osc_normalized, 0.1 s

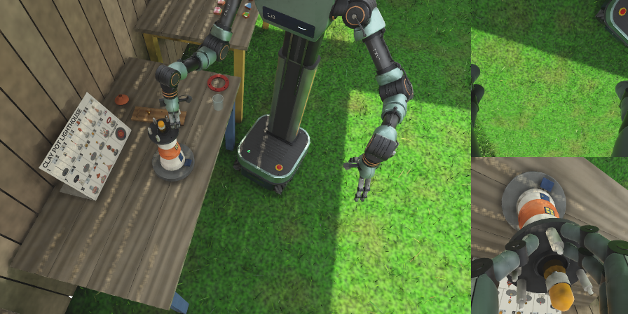R 616 -242 314, 19 8 -98, 64 75 19, 23, tips 0 -20 145, 12 20 146, -12 20 147. L 467 511 338, 1 -1 -100, -83 -56 0, 126, tips 0 79 143, 12 -78 144, -12 -78 144. Base. Camera 1168 414 1444, -42 -26 -87, -54 84 0

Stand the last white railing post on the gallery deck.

[0.000, 0.000, 0.000, 0.000, 0.000, 0.000, 0.61, 0.000, 0.000, 0.000, 0.000, -0.006, -0.003, 0.000, -0.011, -0.002, 0.000, 0.000, 0.000, 0.000, 0.000, 0.000, -1.00, 0.000, 0.000, 0.000, 0.000, 0.000, 0.000, 0.000, 0.000, 0.000, 0.000, 0.000, 0.000]
